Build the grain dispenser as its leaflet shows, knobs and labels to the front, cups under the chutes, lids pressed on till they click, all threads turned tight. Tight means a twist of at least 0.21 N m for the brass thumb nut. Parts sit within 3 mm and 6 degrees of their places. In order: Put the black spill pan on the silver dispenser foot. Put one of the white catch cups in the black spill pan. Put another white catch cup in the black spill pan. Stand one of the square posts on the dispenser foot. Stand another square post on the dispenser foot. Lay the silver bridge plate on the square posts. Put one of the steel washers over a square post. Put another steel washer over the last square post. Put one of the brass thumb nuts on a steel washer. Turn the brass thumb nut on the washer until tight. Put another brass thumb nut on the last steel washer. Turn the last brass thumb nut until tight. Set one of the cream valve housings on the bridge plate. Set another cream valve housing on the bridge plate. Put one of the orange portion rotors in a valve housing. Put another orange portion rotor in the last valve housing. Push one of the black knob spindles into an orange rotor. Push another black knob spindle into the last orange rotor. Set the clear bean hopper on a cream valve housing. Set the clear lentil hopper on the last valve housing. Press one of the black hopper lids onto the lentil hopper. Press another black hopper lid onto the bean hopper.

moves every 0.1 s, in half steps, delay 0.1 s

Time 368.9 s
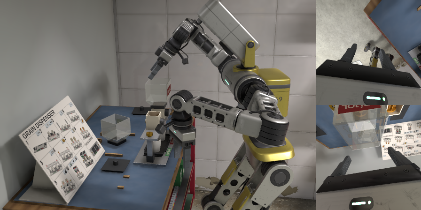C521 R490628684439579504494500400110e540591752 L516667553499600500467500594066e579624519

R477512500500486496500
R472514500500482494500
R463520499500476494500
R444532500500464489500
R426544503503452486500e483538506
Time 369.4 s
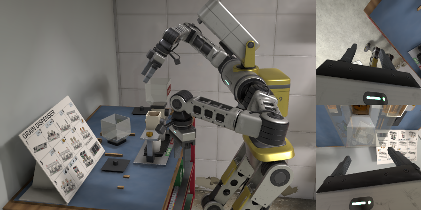C521 R480633684446584491516500401110e537598754 L516667553499600500467500594066e579624519

R415558503506444483500e473540496
R412570504507442484500e460542481
R418582504508446486500e455544472
R427590505508452488500e455544466
R441588503507460491500
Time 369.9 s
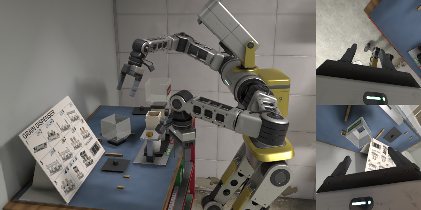C521 R459651685466591476558500419110e529607751 L516667553499600500467500594066e579624519

R454582503506468493500
R462576502505474496500
R470570501506480498500
R481556501504488499500
R492540501502494499500
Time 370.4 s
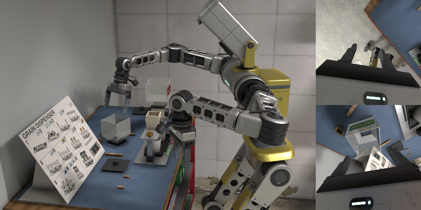C521 R448673686479594473578500437110e519619742 L516667553499600500467500594066e579624519

R498522501
hold
hold
hold
R500516500
R500534500
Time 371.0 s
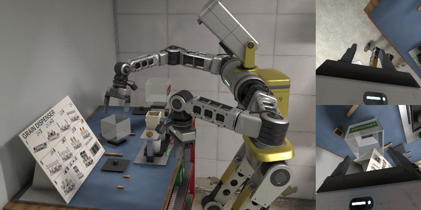C521 R448676686479594473578500438110e519620741 L516667553499600500467500594066e579624519

R500544500
R500538500
R502524499
hold
R500500500
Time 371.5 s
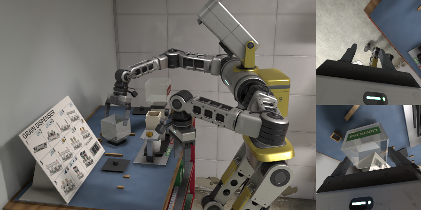C521 R448685686479594473578500438110e519624741 L516667553499600500467500594066e579624519

R501500502500500500460
R500500500500500500460
R500500500500500500460
R500500500500500500490
R500500500500500500490
R500500500500500500490
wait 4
R500484500
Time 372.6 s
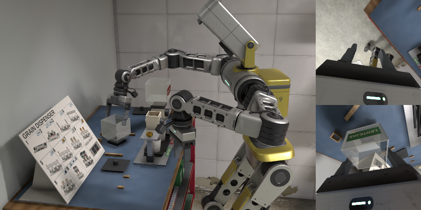C521 R448685686479594473578500438095e519625741 L516667553499600500467500594066e579624519

R503464497500502500500
R510440492501508502500
R516422487501514502500e508452505
R525408482498518501500
R534404478499522498500
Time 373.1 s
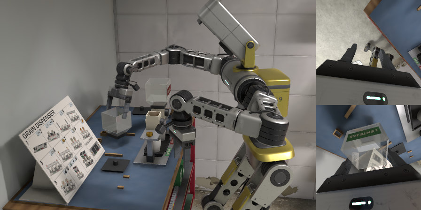C521 R450673685477594475575501433095e520618742 L516667553499600500467500594066e579624519

R537398475500526500500
R539394472500528500500
R539392472500528500500
R539394472500528500500
R536404476500526500500
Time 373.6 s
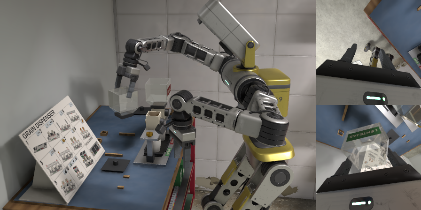C521 R460645678471594481556500417095e524603741 L516667553499600500467500594066e579624519

R532414477499522498500e514448475
R528422478499520498500
R527426481500520500500
R529428480501520502500
R531432480500520500500
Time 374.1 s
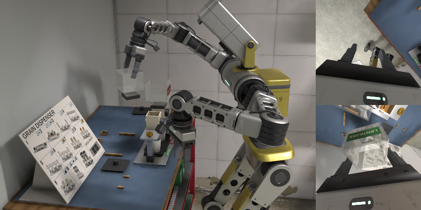C521 R468622672468594488537500407095e527590735 L516667553499600500467500594066e579624519

R531440480500522500500
R531452480500522500500
R534470476500524500500
R537486475500526500500
R539504474500528500500
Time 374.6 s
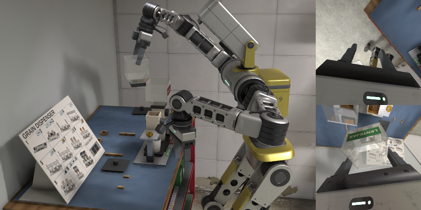C521 R478607665466594496513500401095e531579726 L516667553499600500467500594066e579624519

R537520475500526500500
R537538475500526500500
R537550475500526500500e504492488
R533562479500522500500e500496489
R526570484499518498500e493504492
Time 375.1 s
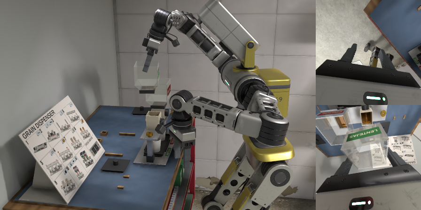C521 R488616658465594504488500401095e532577722 L516667553499600500467500594066e579624519

R519574488499514498500
R513570490500508500500
R507556495500504500500
R504538499
R500520500
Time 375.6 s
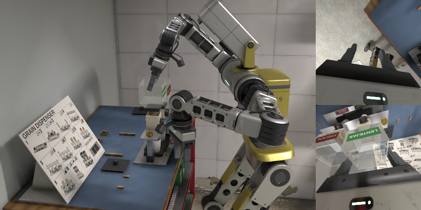C521 R492634655466594507479500402095e528580721 L516667553499600500467500594066e579624519

R500504500
hold
hold
R500500500
R500504500
R500508500
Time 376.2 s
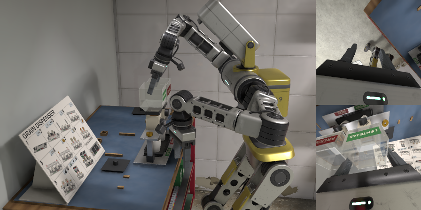C521 R492636655467594507479500402095e528580721 L516667553499600500467500594066e579624519

R500510500
R500510500
R501510502
R500510500
R500508500
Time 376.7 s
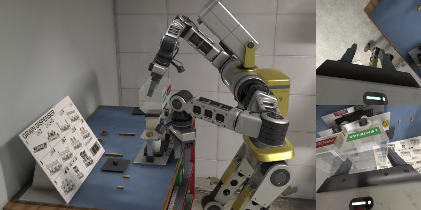C521 R492639655467594507479500402095e527581721 L516667553499600500467500594066e579624519

R500508500
hold
R500502500
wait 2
R500502500500500500510 L490504513
R500500500500500500509 L478510526500500500474
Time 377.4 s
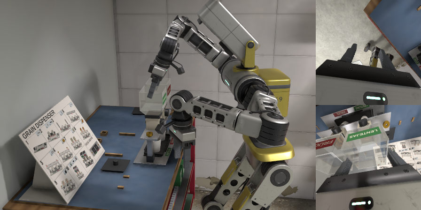C521 R492640655467594507479500402095e527582721 L516667553499600500467500594066e578624519

L460518546
R500496500 L445522562
R500484500 L433526575500502500500
R501468502 L427530582
R502452510 L424530585
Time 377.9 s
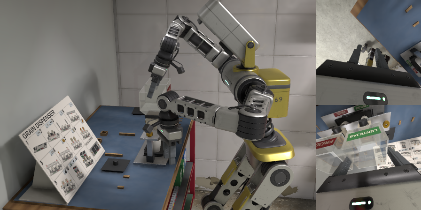C521 R492639655467594507479500402104e527581721 L504672566500600500468500595040e562620523

R502442521499500498500 L422530588e401488560
R505452541499500496500 L422530588501502502500
R508470559498500494500 L422528586
R510488576499500492500e525508565 L422530586
R511500588499500492500 L424530585
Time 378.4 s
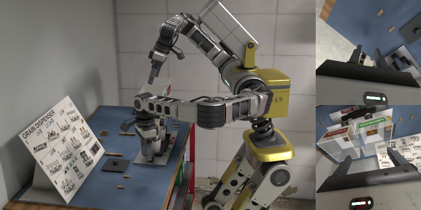C521 R493627664469595506479499402104e532580729 L483681590500600500469500595040e535619541

R514506602498500490500 L424530587501502502500
R515508612499502487500 L424528585
R515510616499502487500 L429526577
R515514616498500488500 L440522566
R517524616498500488500e553554576 L452518553501502502500
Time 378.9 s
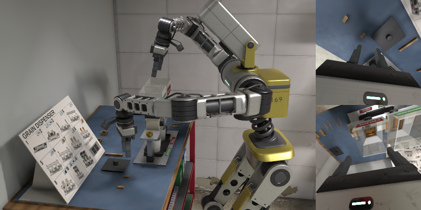C521 R498628692478598505478500402104e542589752 L463689614500600500469500595040e518624567

R515536612500500489500e553556565 L462516540
R513546606500500489500e550564558 L467522532
R512558603500500489500e549568550 L470526529
R512568598498500490500e551568543 L480530521
R514574591498500490500 L489528511
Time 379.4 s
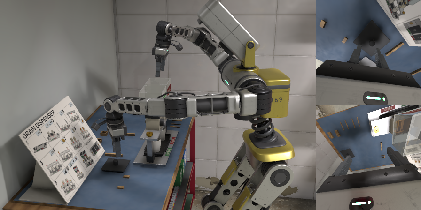C521 R502641725489599502479500402104e560610772 L453696626500600500470500595040e513631589

R512576587499500492500 L494518502
R510578586501500491500
R510572582499500492500
R510562571500500494500
R508546553500502496500
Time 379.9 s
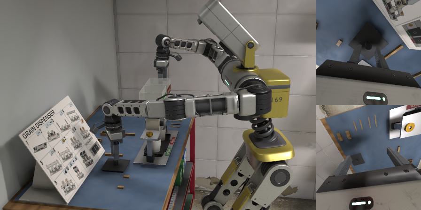C521 R506659747497600500479499402104e570623777 L452699627500600500470500595040e513633591

R504530533 L500500500
R501514515501500497500
hold
R500500500500500500500
hold
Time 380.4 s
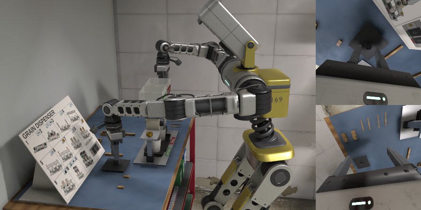C521 R507667755500600500479500402104e574626778 L452699627499600500470500595040e513633591

L500502500
L500516500
L500530500
L501536502
L500534500
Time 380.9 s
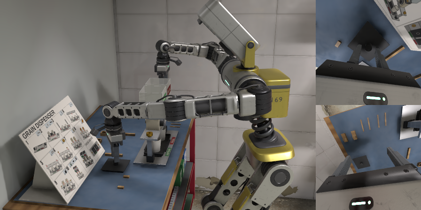C521 R507667755500600500479500402104e574626778 L452703627500600500470500595040e514636592

L500520500
L500506500
hold
hold
L500500500499500498460
hold
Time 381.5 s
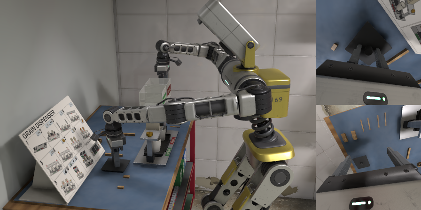C521 R507667755500600500479500402104e574626778 L452707627500600500470500595040e514637593

hold
hold
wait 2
L500484500
L501464502
L503436503
